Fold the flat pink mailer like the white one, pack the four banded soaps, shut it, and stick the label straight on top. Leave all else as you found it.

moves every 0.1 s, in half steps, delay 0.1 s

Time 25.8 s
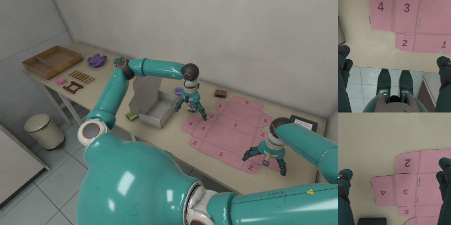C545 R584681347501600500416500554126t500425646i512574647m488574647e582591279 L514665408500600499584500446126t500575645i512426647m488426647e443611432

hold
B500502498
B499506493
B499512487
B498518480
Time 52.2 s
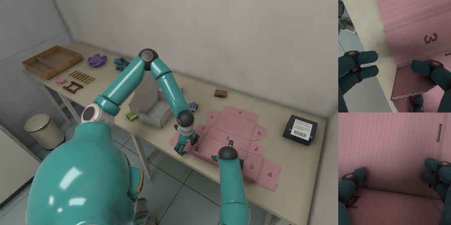C545 R556706363519590539594495465090t500446645i512553647m488554646e527640270 L509702382502600504576496564044t500531629i512470631m488470631e472601429

Rt500500501 L538504484500464498500
L540504482502468498500
Rm500498502 L544504481500476498500
L551502480500486498500
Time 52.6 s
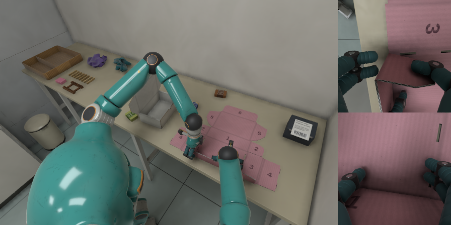C545 R556706363519590539594496465090t500446645i512553647m488553646e527640270 L517703378502600504557495582044t500531629i512470631m488470631e478602424

L548502481
L531500489
Rm500498501
Lm500501500
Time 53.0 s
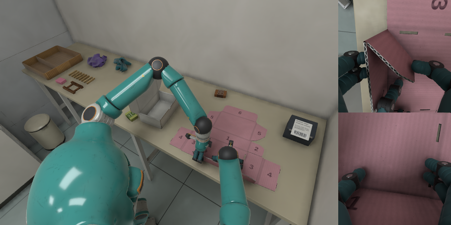C545 R556706363519590539594495465090t500446646i512553647m488553647e527640270 L525703374503600505551495586045t500532629i512469631m488469631e482604418

hold
Lt500496499i500502499m500502499
L502502500t500491498i500507498m500507498
L502502498t500486495i500511496m500511496
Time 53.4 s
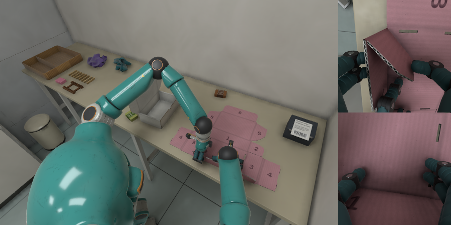C545 R556706363519590539594495465090t500445646i512553647m488553647e527640270 L525703374503600505552494586044t500530629i512470631m488470631e482604418

L500502498t500487495i500512496m500512496
L500500496t500490496i500511496m500511496
Rt500501500m500498500 L500500496t500494499i500510497m500510497
L500498498t500496500i500509497m500509497
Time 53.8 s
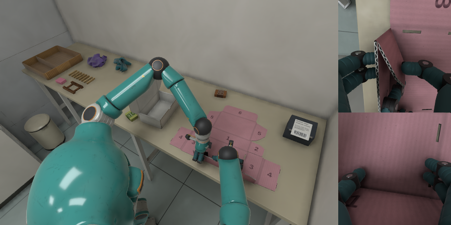C545 R556706363519590539594495465090t500445646i512553647m488553647e527640270 L525704372503600505552494585020t500516625i512479628m488479628e483604418

L500498498t500495500i500509497m500509497
L500498498t500494500i500509498m500509498
Rm500498501 L500498496t500494499i500509497m500509497
L500498496t500494499i500509497m500509497
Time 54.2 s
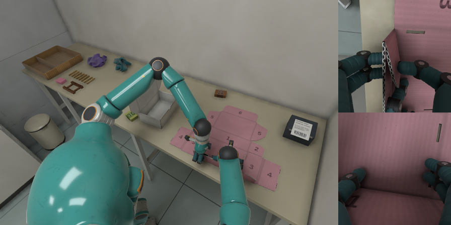C545 R556706363519590539594496465091t500445645i512553647m488553646e527640271 L524704371503600505552494586009t500511625i512485628m488485628e483604417

L500498496t500494499i500509497m500509497
L500498496t500495499i500508498
L499500494i500507498m500507498
L499502494t500494497i500508496m500508496
